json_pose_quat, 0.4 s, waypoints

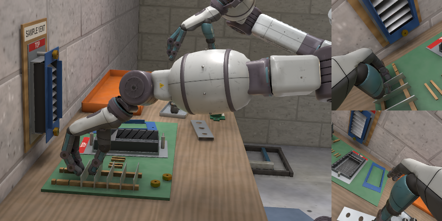R 700 -17 259, 0 0 -100, 100 0 0, 119, tips 21 -14 152, 30 130 154, 6 130 155. L 965 458 44, 7 0 -100, -100 3 -7, 10, tips 21 -43 153, 30 -73 154, 6 -74 154. Base. Camera 757 1595 512, 1 -96 -26, -100 -3 5
{"right": {"position": [0.700, -0.017, 0.259], "rotation": [0.000, -0.707, -0.707, 0.000], "gripper": 0.119, "thumb": [0.021, -0.014, 0.152], "index": [0.030, 0.130, 0.154], "middle": [0.006, 0.130, 0.155]}, "left": {"position": [0.965, 0.458, 0.044], "rotation": [0.024, -0.697, 0.716, -0.026], "gripper": 0.010, "thumb": [0.021, -0.043, 0.153], "index": [0.030, -0.073, 0.154], "middle": [0.006, -0.074, 0.154]}, "base": [0.000, 0.000, 0.000]}

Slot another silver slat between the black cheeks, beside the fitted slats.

{"right": {"position": [0.700, -0.017, 0.258]}, "left": {"position": [0.965, 0.457, 0.044], "gripper": 0.000, "thumb": [0.021, -0.048, 0.153], "index": [0.030, -0.066, 0.155], "middle": [0.006, -0.067, 0.154]}}
